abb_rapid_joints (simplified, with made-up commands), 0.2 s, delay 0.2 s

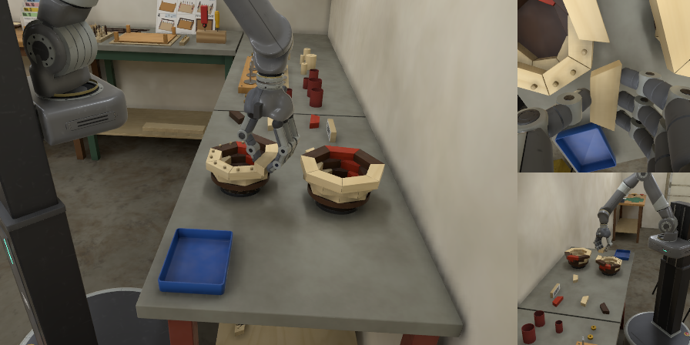R joints 59 26 12 118 -20 43 16, 369 -353 152, 0 0 -100, 37 -93 0, 28, tips 0 -26 175, 30 25 178, 0 25 178, -30 25 178. Torso joints 865. Base. Camera -254 -986 610, 60 63 -49, 74 -67 3
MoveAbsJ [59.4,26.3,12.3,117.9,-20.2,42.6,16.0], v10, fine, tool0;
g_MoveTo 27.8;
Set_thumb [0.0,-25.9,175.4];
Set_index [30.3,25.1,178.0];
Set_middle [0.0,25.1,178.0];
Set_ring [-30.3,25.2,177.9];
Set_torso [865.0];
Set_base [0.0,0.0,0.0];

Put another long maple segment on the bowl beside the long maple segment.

MoveAbsJ [50.6,23.8,6.8,120.8,-15.6,41.5,42.9], v200, fine, tool0;
g_MoveTo 12.8;
Set_thumb [0.0,1.5,163.7];
Set_index [30.3,10.2,173.1];
Set_middle [0.0,10.3,173.2];
Set_ring [-30.3,10.4,173.0];
